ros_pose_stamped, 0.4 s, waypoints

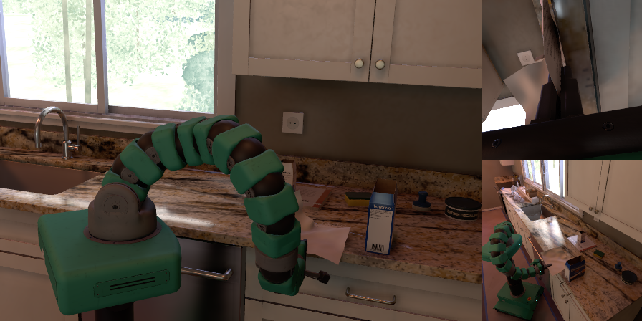R 523 -58 7, 70 71 -5, -4 -4 -100, 2. Camera -260 -1191 619, 44 86 -26, 89 -45 3
pose: {position: {x: 0.5232, y: -0.0582, z: 0.0072}, orientation: {x: -0.671, y: 0.275, z: -0.262, w: 0.637}}
gripper: {position: 0.0017}

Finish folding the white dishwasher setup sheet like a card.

pose: {position: {x: 0.5213, y: -0.0602, z: 0.0071}, orientation: {x: -0.671, y: 0.276, z: -0.263, w: 0.637}}
gripper: {position: 0.0000}
